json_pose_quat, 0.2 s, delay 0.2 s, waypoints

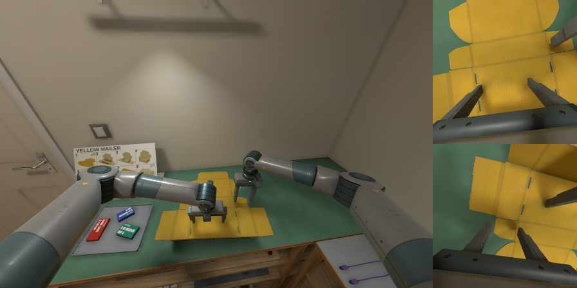R 647 -155 36, -1 9 -100, -7 99 9, 73. L 548 26 17, 25 0 -97, 0 -100 0, 128. Base. Camera 144 -3 685, 86 -2 -52, -2 -100 0
{"right": {"position": [0.647, -0.155, 0.036], "rotation": [0.004, 0.037, -0.998, -0.043], "gripper": 0.073}, "left": {"position": [0.548, 0.026, 0.017], "rotation": [0.000, 0.992, 0.000, 0.124], "gripper": 0.128}, "base": [0.000, 0.000, 0.000]}

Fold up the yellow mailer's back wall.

{"right": {"position": [0.650, -0.156, 0.030], "rotation": [0.003, 0.002, -0.999, -0.035], "gripper": 0.077}, "left": {"position": [0.547, 0.027, 0.004], "rotation": [0.001, 0.993, -0.004, 0.120]}, "base": [0.000, 0.000, 0.001]}
